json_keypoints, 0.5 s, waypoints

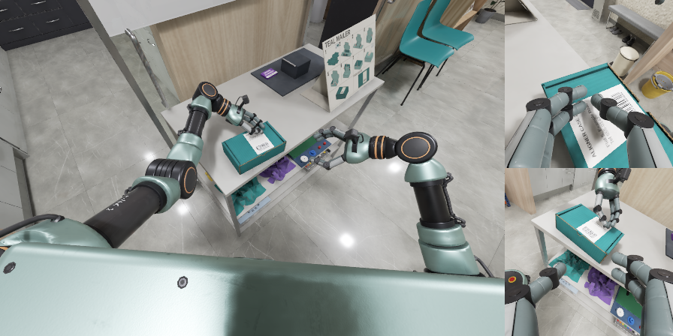R 490 -174 167, 36 75 -56, 93 -23 30, 59, tips 0 -39 146, 12 38 147, -12 38 146. L 633 10 90, -3 -81 -58, -99 -7 14, 4, tips 0 11 145, 12 -10 147, -12 -10 147. Base. Head 4 58. Camera 122 4 627, 52 4 -85, 7 -100 0
{"right": {"points": [446.2, -263.8, 234.2, 453.3, -165.5, 155.2, 526.5, -183.4, 179.1], "thumb": [0.0, -38.6, 145.9], "index": [11.5, 37.5, 146.5], "middle": [-11.5, 37.7, 146.5]}, "left": {"points": [635.8, 107.7, 160.5, 620.5, 9.6, 92.1, 644.7, 11.2, 88.6], "thumb": [0.0, 11.2, 145.3], "index": [11.5, -10.4, 146.6], "middle": [-11.5, -10.3, 146.9]}, "base": [0.0, 0.0, 0.000], "head": [0.070, 1.018]}

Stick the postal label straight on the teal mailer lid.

{"right": {"points": [445.5, -264.7, 235.1, 452.1, -166.3, 156.1, 525.9, -184.1, 180.2], "thumb": [0.0, -38.4, 145.8], "index": [11.5, 37.6, 146.5]}, "left": {"points": [609.6, 142.0, 168.5, 593.9, 43.8, 100.1, 618.3, 45.5, 96.6], "thumb": [0.0, 12.1, 144.9], "index": [11.5, -10.8, 146.1], "middle": [-11.5, -9.9, 146.5]}, "base": [0.1, 0.0, 0.000], "head": [0.068, 1.018]}
